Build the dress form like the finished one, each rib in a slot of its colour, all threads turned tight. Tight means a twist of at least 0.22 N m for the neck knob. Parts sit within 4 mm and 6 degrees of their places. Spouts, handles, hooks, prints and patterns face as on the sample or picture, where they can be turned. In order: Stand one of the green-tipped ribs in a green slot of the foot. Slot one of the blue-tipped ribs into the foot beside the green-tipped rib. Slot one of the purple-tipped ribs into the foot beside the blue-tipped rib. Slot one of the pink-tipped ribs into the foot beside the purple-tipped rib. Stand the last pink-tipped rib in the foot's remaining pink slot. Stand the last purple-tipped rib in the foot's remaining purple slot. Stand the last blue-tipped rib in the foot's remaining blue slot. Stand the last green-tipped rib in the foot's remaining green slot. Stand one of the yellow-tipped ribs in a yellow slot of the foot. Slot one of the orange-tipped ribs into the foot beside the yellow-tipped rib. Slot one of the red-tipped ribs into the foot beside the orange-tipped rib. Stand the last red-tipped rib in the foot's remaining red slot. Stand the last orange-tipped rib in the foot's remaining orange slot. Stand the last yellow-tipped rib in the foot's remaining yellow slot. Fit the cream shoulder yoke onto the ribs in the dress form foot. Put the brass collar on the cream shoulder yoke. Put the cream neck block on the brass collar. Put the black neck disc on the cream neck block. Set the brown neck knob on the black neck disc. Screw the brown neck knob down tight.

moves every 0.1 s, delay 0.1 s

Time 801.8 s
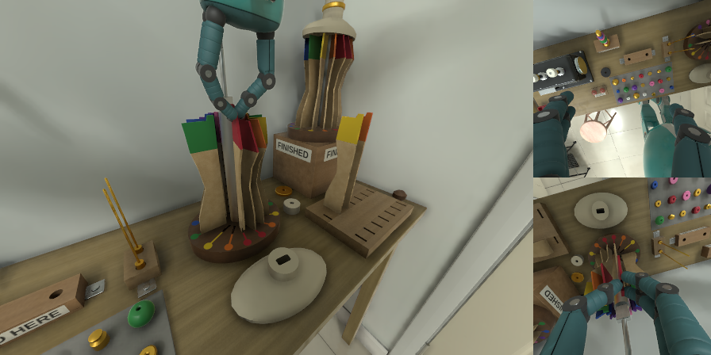C527 R488511315481597513410489457000t500492645i512507646m488507646e572441303 L405487253500600500594500533126t500575645i512426647m488426647e372448189 E481527

hold
R500503501
R499506502
R499508502499500499500
R500507502
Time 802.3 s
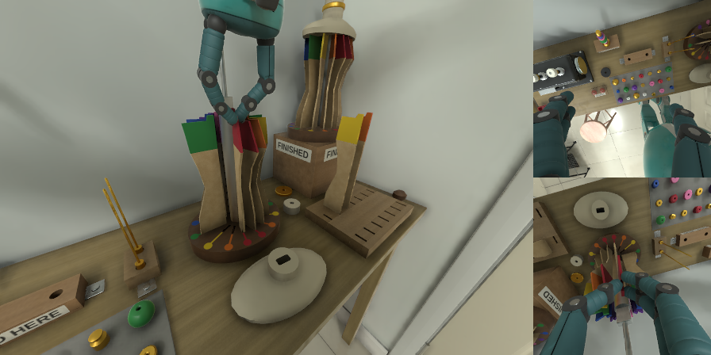C527 R488513316481597513410489457000t500492645i512507646m488507646e572442304 L405487253500600500594500533126t500575645i512426647m488426647e372448189 E481527

R500504501
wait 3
R500502500t500510496i500492497m500492497
Rt500499500i500499500m500499500
R500497499t500498500i500501500m500501500
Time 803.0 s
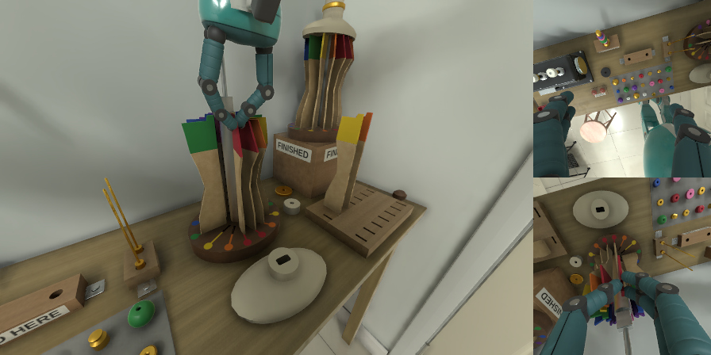C527 R487514316482598512410489457000t500492645i512507646m488507646e571443304 L405487253500600500594500533126t500575645i512426647m488426647e372448189 E481527

R500491499500499500500t500498500i500503500m500503500
R503481501500494500500t500498500i500503500m500503500
R507476504501489500500i500504500
R512480506502482500500t500498500m500502500
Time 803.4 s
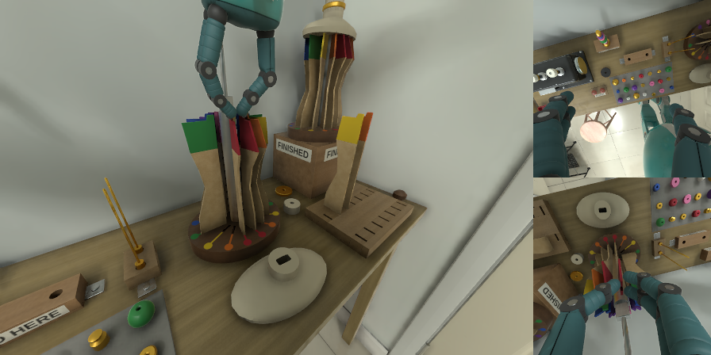C527 R488510316482598512412489454003t500489645i512509646m488510646e572441304 L405487253500600500594500533126t500575645i512426647m488426647e372448189 E481527

R516487508501476499500t500498500i500502500m500502500
R518492509501472499500
R517494509501472500500
R517496508500472499500i500501500m500501500e514504497
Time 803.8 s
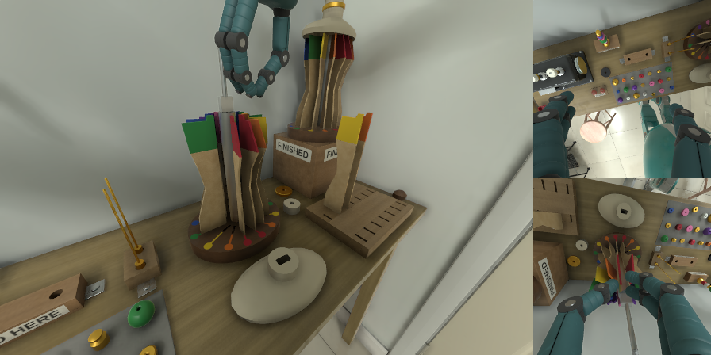C527 R495503319479598506435491424008t500486645i512512646m488512646e580442302 L405487253500600500594500533126t500575645i512426647m488426647e372448189 E481527

R517497507500471499500
R517498507500471499500
R517500508500472499500
R517499509501472500500
